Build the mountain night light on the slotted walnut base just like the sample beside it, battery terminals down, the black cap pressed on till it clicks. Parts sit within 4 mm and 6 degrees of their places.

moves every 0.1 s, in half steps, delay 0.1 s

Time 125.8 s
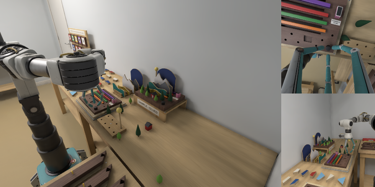C529 R430620436500600500538500408033t500477699i520511699m481512699e457538353

hold
R500474500t500498500i502501500m498501500
R507450496
R529424478
R551412461
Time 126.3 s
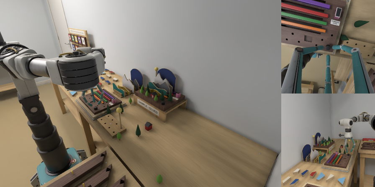C529 R431617436500600500538500408037t500475699i521512699m479513699e456537352

R576404441
R591402429
R604412419
R613428414
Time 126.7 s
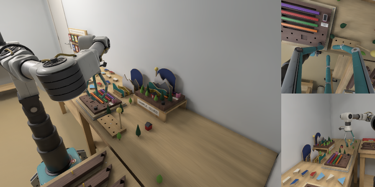C529 R442602428500600501538500408038t500475699i522512699m478513699e448539340

R620454408
R624476407
R625502404
R626524406
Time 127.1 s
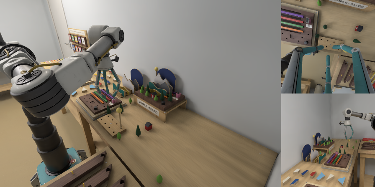C529 R463592413499600501538501408038t500475699i522512699m478513699e440543330

R620548410
R612568415
R599578423
R586580433
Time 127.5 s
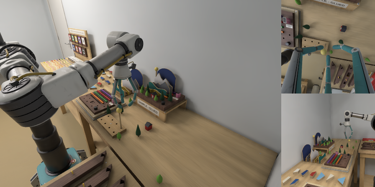C529 R484599397499600500538501408038t500475699i522512699m478513699e435546326

R564570450
R540558468
R518536484
R506516494499500498500
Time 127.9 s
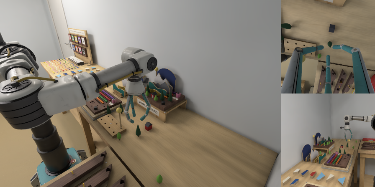C529 R497612388499600500538500408038t500475699i522512699m478513699e434546325

hold
R496498501
hold
hold
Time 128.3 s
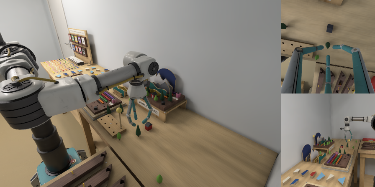C529 R498614387500600500538500408038t500475699i522512699m478513699e433546325

hold
R497510503
R497526505
R497546505
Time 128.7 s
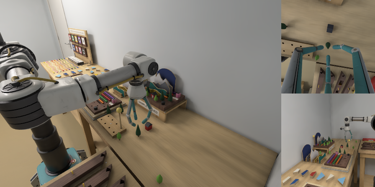C529 R498615387500600500538500408038t500475699i522512699m478513699e433546325

R497556503
R496564501
R496564499
R496556501
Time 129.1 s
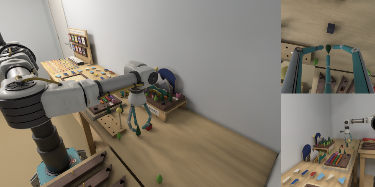C529 R498625387500600500538500408038t500475699i522512699m478513699e434546325

R496544501
R496526501
hold
hold
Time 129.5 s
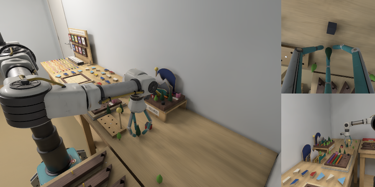C529 R498633388500600500538500408038t500475699i522512699m478513699e434546326

hold
Rt500502500i498499500m502499500
Rt500504500i496498500m504497500
Rt500504500
Rt500504500i496498500m504498500
